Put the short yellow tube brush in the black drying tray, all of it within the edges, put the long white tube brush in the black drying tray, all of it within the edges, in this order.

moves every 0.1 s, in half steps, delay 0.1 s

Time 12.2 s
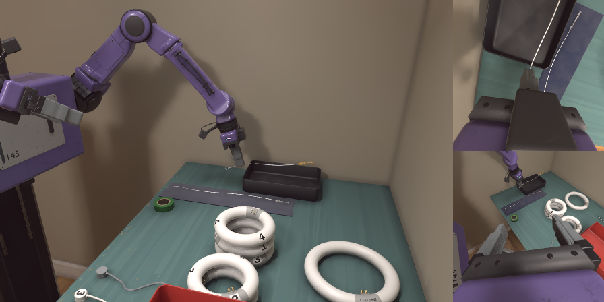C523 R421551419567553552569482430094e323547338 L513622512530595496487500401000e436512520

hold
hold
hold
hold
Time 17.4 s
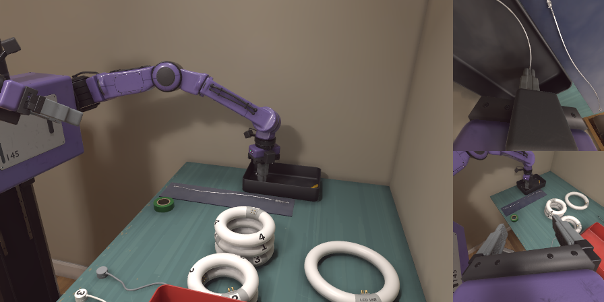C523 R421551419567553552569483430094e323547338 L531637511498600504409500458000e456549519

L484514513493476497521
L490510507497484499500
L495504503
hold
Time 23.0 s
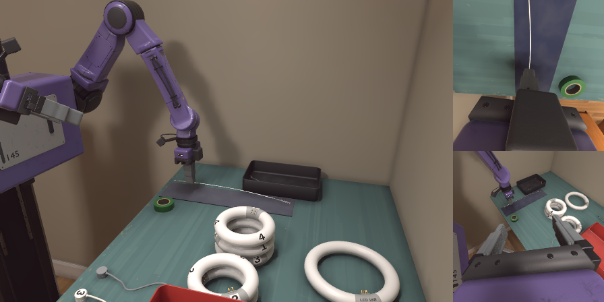C523 R421551419567553552569483430094e323547338 L471632502505600498463500407000e428506511

L533394499492496477500
L544410512493490478500
L556434525493484478500
L566466540494478480500
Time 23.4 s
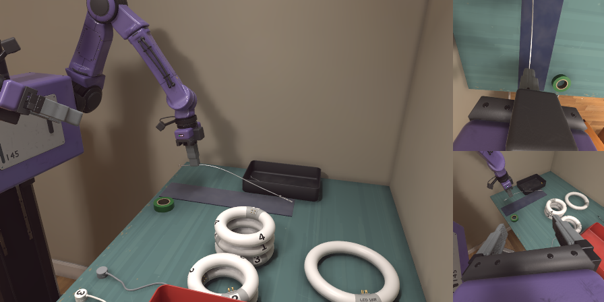C523 R421551419567553552569482430094e323547338 L476616503517598494466500406000e416498516

L573494552495472482500
L572514558497472485500
L564524556498472489500
L549522544499478491500
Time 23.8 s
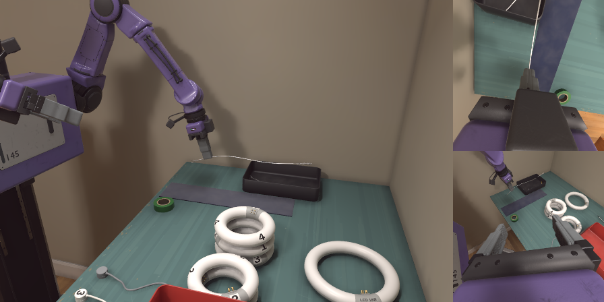C523 R421551419567553552569482430094e323547338 L487615510527596494479500402000e417498519

L534516530498484494500
L519510518
hold
hold
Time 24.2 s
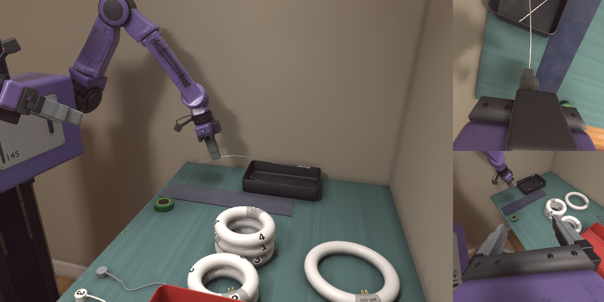C523 R421551419567553552569482430094e323547338 L493617515530595496487500401000e422501520

hold
hold
hold
hold
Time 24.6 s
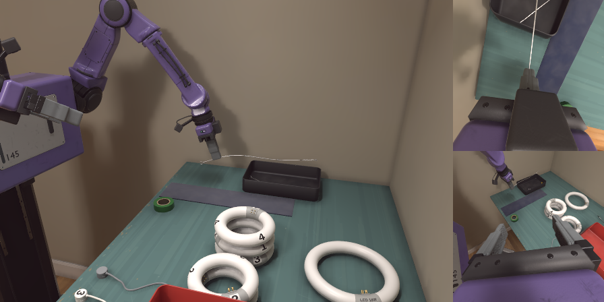C523 R421551419567553552569482430094e323547338 L493618515530595496488500401000e422501520

hold
hold
hold
hold
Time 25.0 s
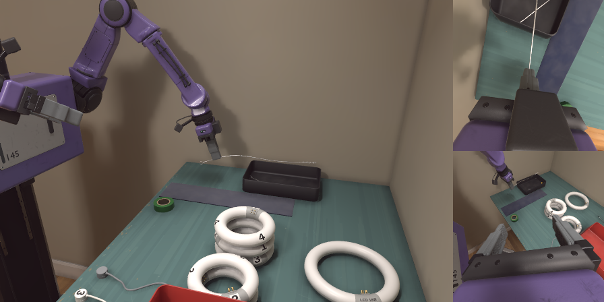C523 R421551419567553552569482430094e323547338 L493618515530595496488500401000e422501520

hold
hold
hold
hold
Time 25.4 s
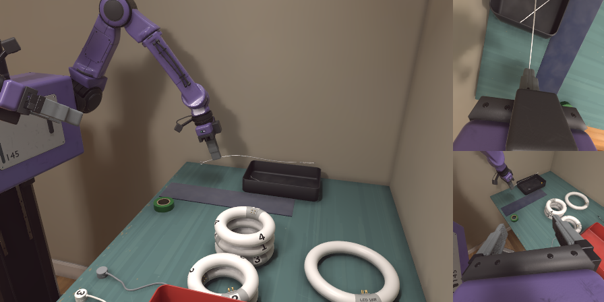C523 R421551419567553552569482430094e323547338 L493618515530595496488500401000e422501520

hold
L502500499502500506500
L502502499502498513500
L504504499503496527500
L507504500503494537500
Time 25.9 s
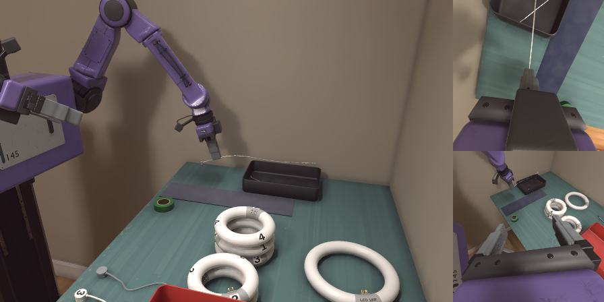C523 R421551419567553552569482430094e323547338 L493618515528596497488500401000e423501519

L509504499504492543500
L512504499503486541500
L515504497503474529500
L519502497501462516500
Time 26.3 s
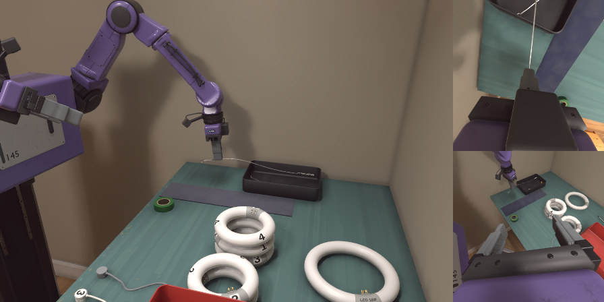C523 R421551419567553552569482430094e323547338 L494618515508600499492500400000e429506517

L521502496500456507500
L526502495501458502500
L527504494
L529506493500490500500
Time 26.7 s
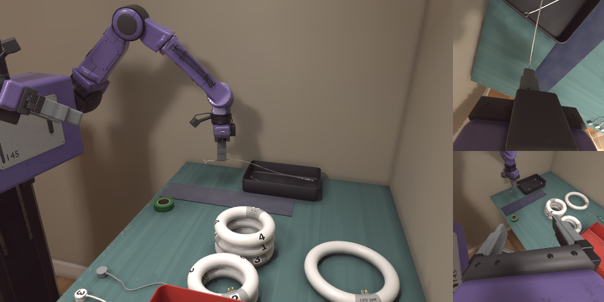C523 R421551419567553552569482430094e323547338 L497619515501600500513500401000e433509513

L526504492499512498500
L522504493499528498500
L516504494499540498500
L511504495500546500500
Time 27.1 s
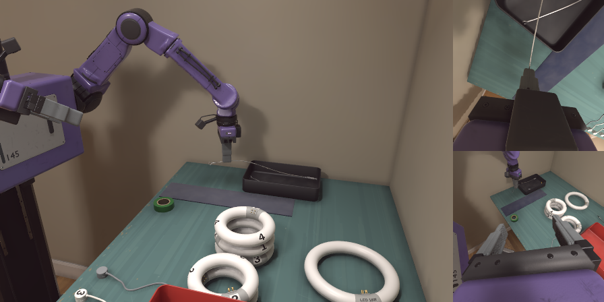C523 R421551419567553552569482430094e323547338 L501619513501600500512500401000e435512512

L509506496501550502500
L509506496499552503500
L509506496501552504500
L512506497501552504500
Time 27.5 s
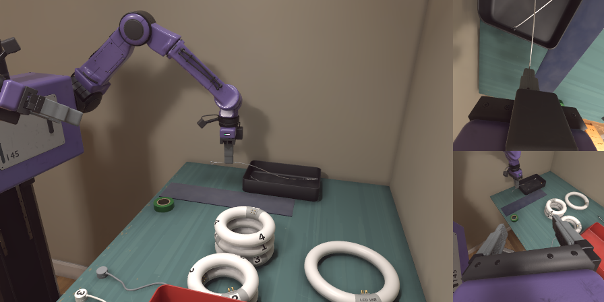C523 R421551419567553552569482430094e323547338 L503620513501600500491500400000e437513515

L513508498501552504500
L516508499502552503500
L518510502503552505500
L521510503503552505500
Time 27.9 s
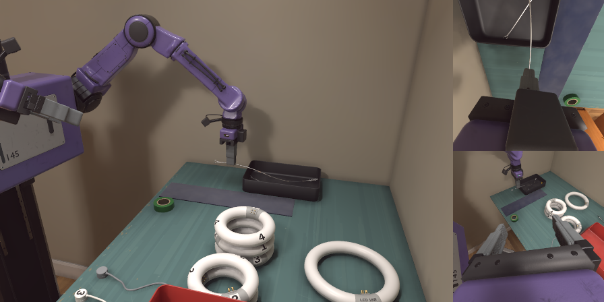C523 R421551419567553552569482430094e323547338 L505621512498600501460500408000e440515518

L525510505503552505500
L528512506503552505500
L529512507503552505500
L531512506506552506500
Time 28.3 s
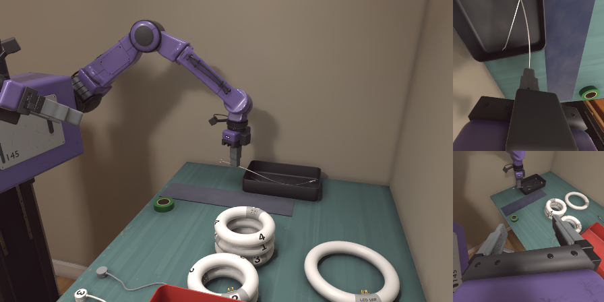C523 R421551419567553552569482430094e323547338 L508623513496600503439500421000e443520520

L533510507506552506500
L536510507508552504500
L537510509508552504500
L537510509508552504500
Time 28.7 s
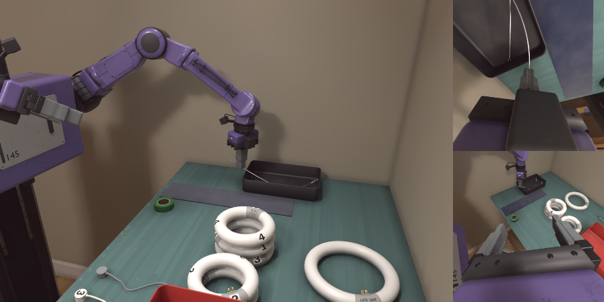C523 R421551419567553552569482430094e323547338 L513625514494600508418500443000e447525521

L538510510511552505500
L541510511512552504500
L541510511512552504500
L541510511511552502500
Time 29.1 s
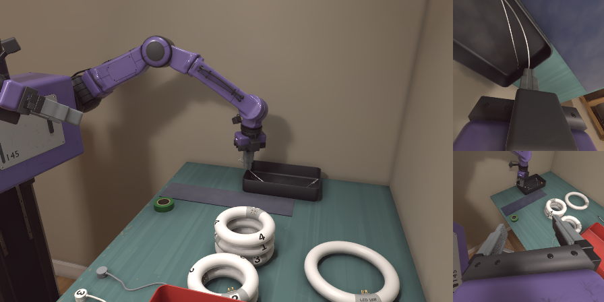C523 R421551419567553552569482430094e323547338 L519626515494599514405499468000e450531520

L542512508508552502500
L542512505504550499500
L537512502502544499500
L530510502502536499500
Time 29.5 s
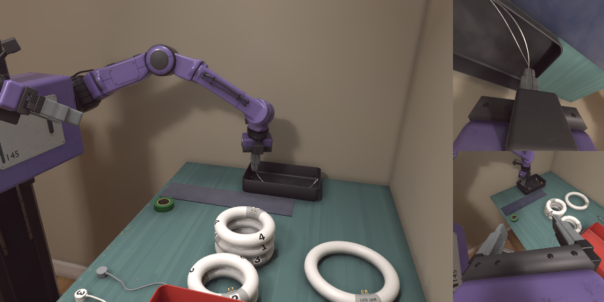C523 R421551419567553552569482430094e323547338 L526628517498598520400499495000e453537519

hold
L510504501
hold
hold
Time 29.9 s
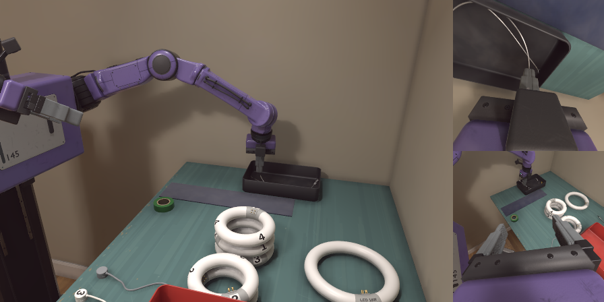C523 R421551419567553552569482430094e323547338 L529629517501598521401499510000e454540519

hold
L500512500493502500500
L500522500488500501500
L498536501481500501500
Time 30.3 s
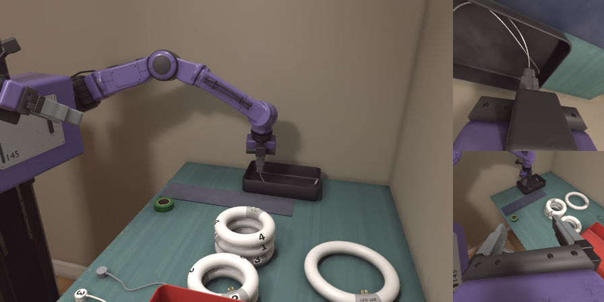C523 R421551419567553552569482430094e323547338 L530630517502598521401499511000e454541519

L497542502478496503500
L492540506479482502500
L487534506484470501500
L486526507490466499500
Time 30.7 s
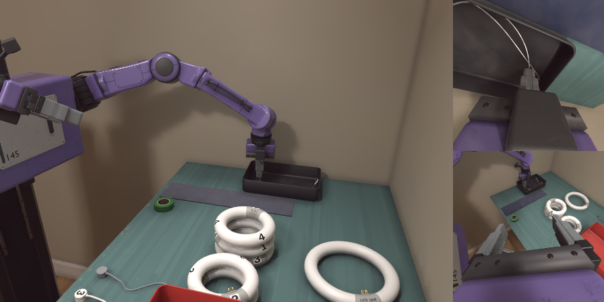C523 R421551419567553552569482430094e323547338 L529635517500599511400499509000e455544523

L487518506493470500518
L492508503496480501500
L497504502
hold
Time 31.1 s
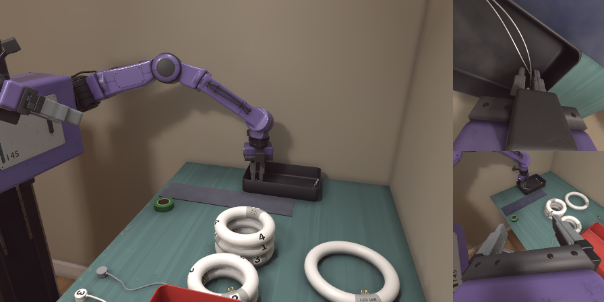C523 R421551419567553552569482430094e323547338 L527639518499600506400499493018e455544525

L500500500500498500500
L499498496499494498500
L499494488497486499504
L500488478492476498500
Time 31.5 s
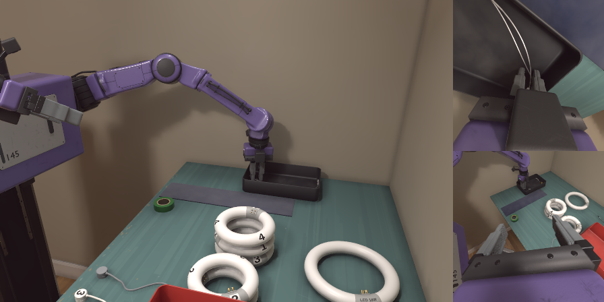C523 R421551419567553552569482430094e323547338 L527639518499600505400499490018e455544525

L501476473489468498500
L502442474485468496500
L498410479482472495516
L481398479478474493500
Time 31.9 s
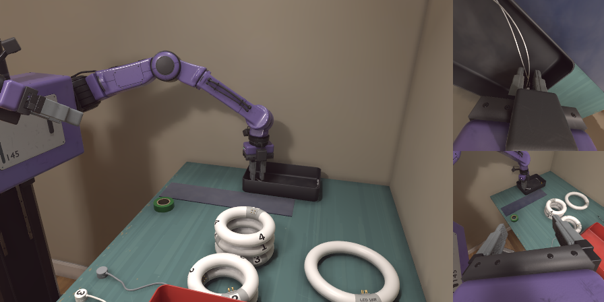C523 R421551419567553552569483430094e323547338 L527636515500600500403500476022e454542525

L456406474474472491522
L432424466473468489500
L412440462472462487523
L402448457474460486500
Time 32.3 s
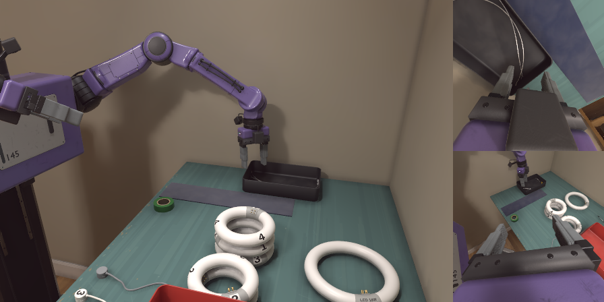C523 R421551419567553552569483430094e323547338 L523621511506599488407501462060e447527532

L397454458474460486511
L411460464478464488500
L428468471480470492500
L454480482
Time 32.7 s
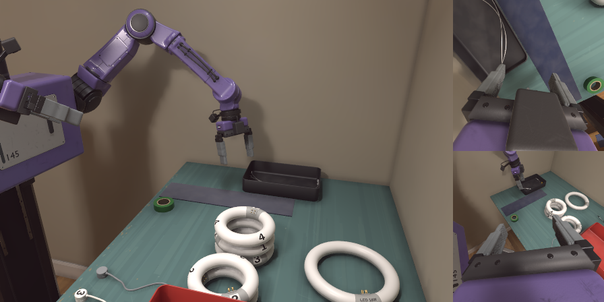C523 R421551419567553552569483430094e323547338 L508613505517596477418501443094e434512537

hold
hold
hold
hold
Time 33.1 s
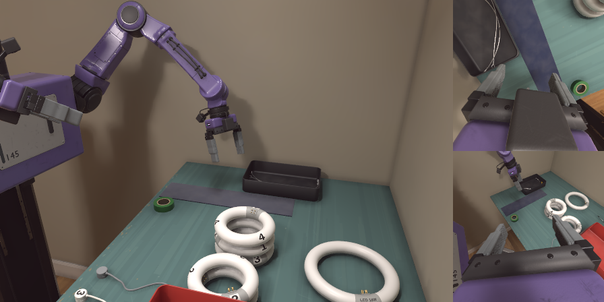C523 R421551419567553552569482430094e323547338 L503611502521594474422500437094e428508539

hold
hold
hold
hold
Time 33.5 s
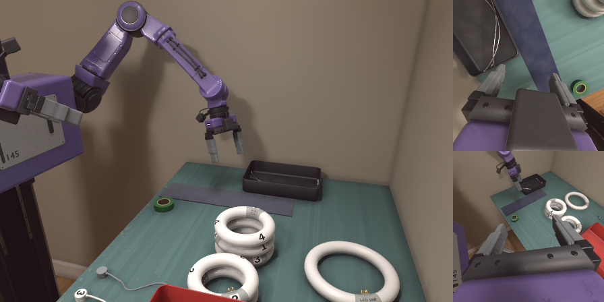C523 R421551419567553552569482430094e323547338 L503611502521594474422499437094e428508539

hold
hold
hold
hold
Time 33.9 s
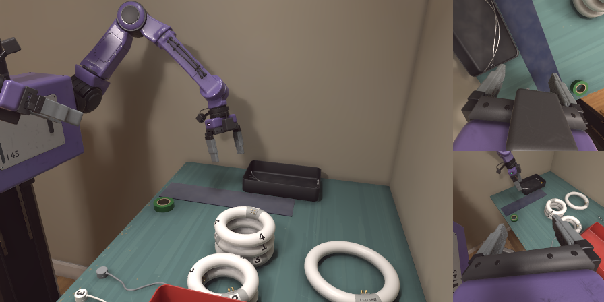C523 R421551419567553552569482430094e323547338 L503611502521594474422499437094e428508539

done
